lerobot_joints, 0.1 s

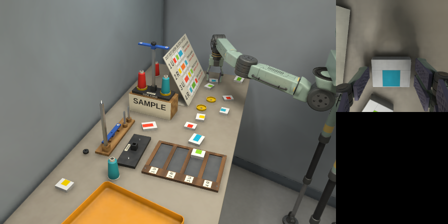R joints 15 96 94 53 82 90 14, 736 -443 28, 0 0 -100, -99 -16 0, 65. Torso joints 591. Base. Camera 595 1288 859, 20 -82 -54, -97 -26 3
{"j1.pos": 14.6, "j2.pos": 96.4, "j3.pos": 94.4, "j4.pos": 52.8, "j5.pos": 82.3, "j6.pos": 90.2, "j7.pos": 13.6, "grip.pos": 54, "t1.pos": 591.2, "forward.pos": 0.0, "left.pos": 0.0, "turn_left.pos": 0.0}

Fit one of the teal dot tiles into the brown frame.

{"j1.pos": 14.6, "j2.pos": 96.2, "j3.pos": 94.5, "j4.pos": 52.8, "j5.pos": 82.4, "j6.pos": 90.0, "j7.pos": 13.6, "grip.pos": 23, "t1.pos": 591.2, "forward.pos": 0.0, "left.pos": 0.0, "turn_left.pos": 0.0}
